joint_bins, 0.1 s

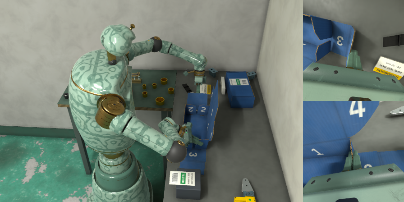R joints 71 23 -111 111 36 -110 148, 479 -79 55, 82 -6 -57, -8 -100 -1, 2. L joints 80 52 -90 75 124 -84 32, 522 330 72, -6 -28 -96, 18 94 -28, 0. Torso joints 322. Base. Camera 260 -1200 1222, -2 79 -61, 100 -2 -5

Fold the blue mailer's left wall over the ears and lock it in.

128 128 128 128 128 128 128 8 119 124 133 115 138 130 112 0 128 128 128 128
